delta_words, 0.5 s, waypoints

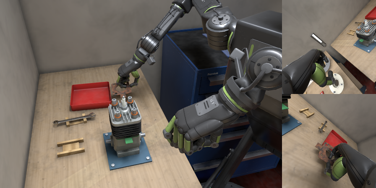R -62 638 959, 1 100 0, -98 0 -21, 5, tips 17 32 106, 18 59 108, 6 45 63, -10 43 57, -22 41 52. L 102 395 368, 0 100 -1, 100 0 -1, 18, tips 17 -23 106, 17 -70 108, 6 -44 74, -10 -40 66, -21 -39 60. Base. Camera 706, 0 57 82, 100 0 0

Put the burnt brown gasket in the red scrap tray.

R left 134 down 2 away 9 cw 2 tipleft 1 close 5t500503499i501496498m500500501r500500502l501500501 L near 1 tipaway 0 open 1t500501500i500500500m500500500r500500500l500500500 B500500500
